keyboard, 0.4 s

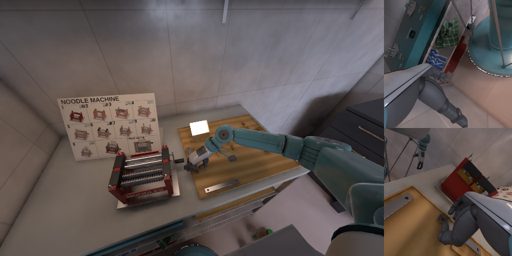R 17 541 296, -8 100 -3, -95 -9 -29, 15, tips 17 26 107, 17 68 108, 6 44 74. L -308 750 -227, -14 89 -44, 6 -43 -90, 96, tips 15 12 123, 21 -106 124, 4 -106 125. Base. Head -17 43. Camera 1360, 0 69 73, 100 0 0

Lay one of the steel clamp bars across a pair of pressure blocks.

R> f10 w1
